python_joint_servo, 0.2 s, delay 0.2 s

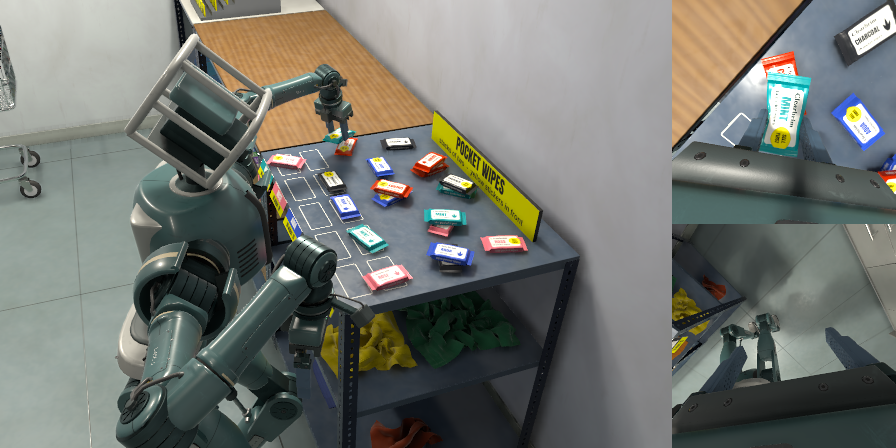R joints 146 81 -109 126 -60 114 -124, 279 -333 250, -1 0 -100, -9 -100 0, 110. L joints 107 103 -100 66 -100 80 18, 264 772 76, 16 20 -97, 81 -58 1, 44. Torso joints 350. Base. Camera 355 -1083 1065, -4 81 -58, 100 6 1
right.servo_j([2.548, 1.406, -1.900, 2.204, -1.039, 1.983, -2.161])
right.gripper.move(0.110)
left.servo_j([1.867, 1.796, -1.751, 1.151, -1.739, 1.399, 0.312])
left.gripper.move(0.044)
torso.move(0.350)
base.move(0.000, 0.000, 0.000)

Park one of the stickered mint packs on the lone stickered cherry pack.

right.servo_j([2.550, 1.407, -1.899, 2.205, -1.036, 1.985, -2.160])
left.servo_j([1.791, 1.576, -1.789, 0.826, -1.731, 1.362, 0.674])
left.gripper.move(0.043)
